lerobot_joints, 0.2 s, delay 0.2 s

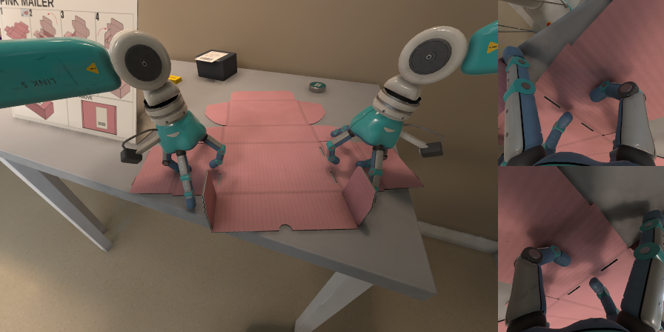R joints 60 44 -79 83 -96 59 134, 476 -187 808, -1 24 -97, -7 97 24, 41, tips 0 -27 110, 96 0 109, 0 27 111, -96 0 109. L joints 46 31 -58 87 -119 76 150, 451 115 807, 2 -22 -97, -7 97 -22, 38, tips 0 25 110, 93 0 111, 0 -27 111, -93 0 111. Torso joints 501. Base. Head 2 44. Camera 158 3 1099, 72 3 -69, 4 -100 0
{"right_j1.pos": 59.9, "right_j2.pos": 44.2, "right_j3.pos": -78.9, "right_j4.pos": 83.1, "right_j5.pos": -95.9, "right_j6.pos": 59.1, "right_j7.pos": 134.2, "right_grip.pos": 32, "right_thumb_x.pos": 0.0, "right_thumb_y.pos": -27.2, "right_thumb_z.pos": 110.3, "right_index_x.pos": 95.7, "right_index_y.pos": 0.0, "right_index_z.pos": 108.8, "right_middle_x.pos": 0.0, "right_middle_y.pos": 26.8, "right_middle_z.pos": 111.5, "right_ring_x.pos": -95.7, "right_ring_y.pos": 0.0, "right_ring_z.pos": 108.8, "left_j1.pos": 46.3, "left_j2.pos": 31.1, "left_j3.pos": -57.7, "left_j4.pos": 87.1, "left_j5.pos": -118.8, "left_j6.pos": 76.3, "left_j7.pos": 149.8, "left_grip.pos": 30, "left_thumb_x.pos": 0.0, "left_thumb_y.pos": 24.7, "left_thumb_z.pos": 109.7, "left_index_x.pos": 93.4, "left_index_y.pos": 0.0, "left_index_z.pos": 111.1, "left_middle_x.pos": 0.0, "left_middle_y.pos": -26.7, "left_middle_z.pos": 110.9, "left_ring_x.pos": -93.3, "left_ring_y.pos": 0.0, "left_ring_z.pos": 111.1, "t1.pos": 500.7, "forward.pos": 0.0, "left.pos": 0.0, "turn_left.pos": 0.0, "pan.pos": 2.5, "tilt.pos": 43.5}

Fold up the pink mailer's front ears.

{"right_j1.pos": 59.0, "right_j2.pos": 44.0, "right_j3.pos": -80.1, "right_j4.pos": 90.0, "right_j5.pos": -100.4, "right_j6.pos": 58.0, "right_j7.pos": 143.8, "right_grip.pos": 32, "right_thumb_x.pos": 0.0, "right_thumb_y.pos": -26.3, "right_thumb_z.pos": 111.8, "right_index_x.pos": 96.5, "right_index_y.pos": 0.0, "right_index_z.pos": 109.1, "right_middle_x.pos": 0.0, "right_middle_y.pos": 27.0, "right_middle_z.pos": 111.0, "right_ring_x.pos": -96.5, "right_ring_y.pos": 0.0, "right_ring_z.pos": 109.1, "left_j1.pos": 43.1, "left_j2.pos": 35.9, "left_j3.pos": -57.4, "left_j4.pos": 93.3, "left_j5.pos": -118.3, "left_j6.pos": 76.1, "left_j7.pos": 148.9, "left_grip.pos": 33, "left_thumb_x.pos": 0.0, "left_thumb_y.pos": 27.9, "left_thumb_z.pos": 111.8, "left_index_x.pos": 96.7, "left_index_y.pos": 0.0, "left_index_z.pos": 107.9, "left_middle_x.pos": 0.0, "left_middle_y.pos": -27.0, "left_middle_z.pos": 111.0, "left_ring_x.pos": -96.7, "left_ring_y.pos": 0.0, "left_ring_z.pos": 107.9, "t1.pos": 500.1, "forward.pos": 0.2, "left.pos": 0.0, "turn_left.pos": 0.0, "pan.pos": 2.5, "tilt.pos": 43.5}
